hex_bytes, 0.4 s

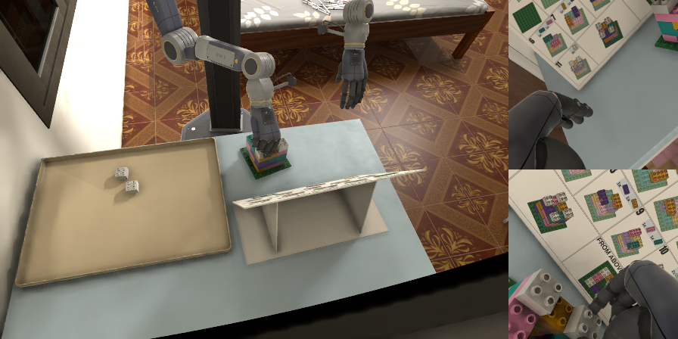R 52 731 548, -19 98 -9, 42 0 -91, 15, tips 14 26 124, 15 66 125, 7 45 63, -10 43 56, -22 42 51. L 310 704 769, 0 100 0, -3 0 100, 96, tips 15 12 123, 21 -106 124, 4 -106 125, -12 -107 122, -28 -104 102. Base. Camera 836, 3 84 55, 100 -4 0

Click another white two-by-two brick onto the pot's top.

7F18017D2800800800FF08008008008008008008008008008008008008008008007FF7FA802800800800000800800800800800800800800800800800800800800800800800800
